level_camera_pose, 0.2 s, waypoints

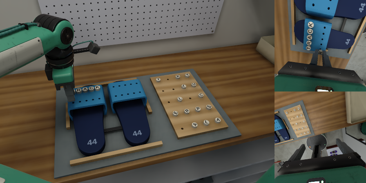R 419 165 484, 0 100 0, 99 0 15, 110. L -191 450 451, 0 100 0, 25 0 -97, 15. Camera 565, 2 69 72, 100 -3 0
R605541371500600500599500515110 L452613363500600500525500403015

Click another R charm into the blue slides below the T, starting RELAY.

L452615363500600500525500403000
